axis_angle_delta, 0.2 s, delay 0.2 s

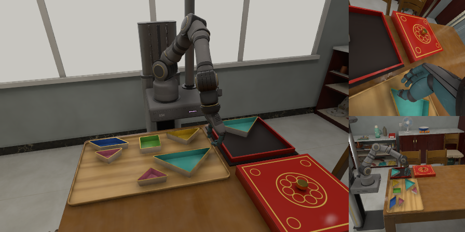R 496 98 876, -35 -15 -93, 85 37 -38, 16, tips 12 25 105, 20 54 105, 5 54 106. Base. Camera 1102 -145 1324, -87 15 -48, 19 98 -4

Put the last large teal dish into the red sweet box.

position: 4.2 -5.0 -0.8; rotation: -0.01 0.01 1.00 19.3; gripper: 1.6; thumb: 0.0 0.0 -0.1; index: 0.0 0.0 0.0; middle: 0.0 0.0 0.0
base: 0.0 0.0 0.0
